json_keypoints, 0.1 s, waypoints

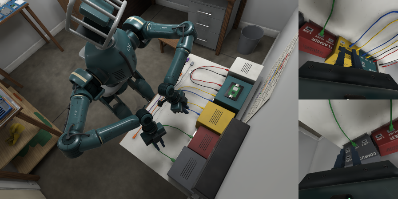R 488 -231 124, 43 -18 -88, 39 92 0, 20. L 497 9 129, 43 20 -88, -42 91 0, 19. Base. Camera 673 -354 982, -39 31 -86, 80 58 -15
{"right": {"points": [436.0, -209.5, 230.3, 480.0, -249.7, 124.3, 495.5, -213.2, 124.2]}, "left": {"points": [445.4, -14.9, 235.3, 488.5, 26.4, 129.4, 505.0, -9.2, 129.4]}, "base": [0.0, 0.0, 0.000]}

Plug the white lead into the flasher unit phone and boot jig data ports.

{"right": {"points": [406.2, -190.5, 224.6, 437.2, -240.8, 118.3, 462.0, -209.9, 118.3]}, "left": {"points": [414.4, 35.1, 235.2, 442.2, 87.8, 129.2, 469.0, 59.1, 129.2]}, "base": [0.1, -0.6, 0.001]}
